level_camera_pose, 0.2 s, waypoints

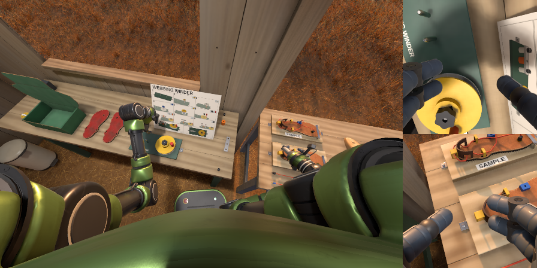R 460 643 254, 36 65 67, 88 0 -47, 34, tips 0 -26 145, 12 25 146, -12 25 146. L -290 695 422, -14 99 3, 49 4 87, 54, tips 0 36 145, 12 -35 147, -12 -35 147. Base. Head -4 62. Camera 1636, 0 88 47, 100 0 0
R615661313536565567588500453034t500500500i500500500m500500500 L427674355486599503549504587054t500500500i500500500m500500500 B500500500 E500500

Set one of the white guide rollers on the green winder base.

L416675367478597511554503584053
